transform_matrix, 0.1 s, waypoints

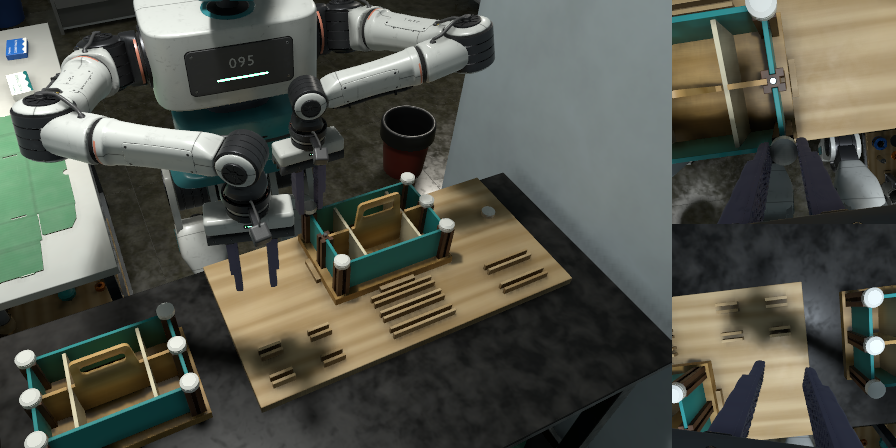R 514 -82 217, 0 0 -100, -17 -99 0, 44. L 299 81 141, 0 0 -100, 10 -100 0, 30. Base. Camera 1124 -184 986, -64 25 -72, 34 94 2
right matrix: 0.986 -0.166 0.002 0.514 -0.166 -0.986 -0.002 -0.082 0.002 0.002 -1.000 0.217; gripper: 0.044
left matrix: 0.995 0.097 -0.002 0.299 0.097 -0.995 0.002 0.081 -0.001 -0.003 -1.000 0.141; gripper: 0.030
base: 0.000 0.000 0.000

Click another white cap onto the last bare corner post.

right matrix: 0.986 -0.165 0.005 0.514 -0.165 -0.986 -0.003 -0.082 0.005 0.002 -1.000 0.218
left matrix: 0.995 0.097 -0.001 0.299 0.097 -0.995 0.002 0.081 -0.001 -0.002 -1.000 0.127; gripper: 0.000
